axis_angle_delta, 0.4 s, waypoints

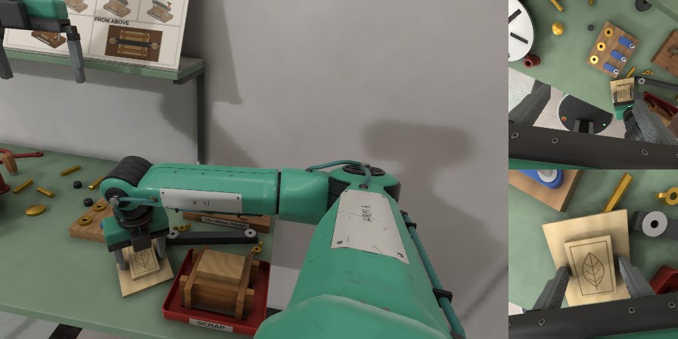R 544 -112 33, 11 4 -99, 37 -93 1, 68. L 683 47 374, 0 0 -100, 0 -100 0, 110. Camera 119 -240 503, 84 -19 -50, -17 -98 10

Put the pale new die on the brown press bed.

right position: 0.1 0.0 0.2; rotation: 0.66 -0.66 -0.37 0.2; gripper: 4.3
left position: 0.0 0.0 0.0
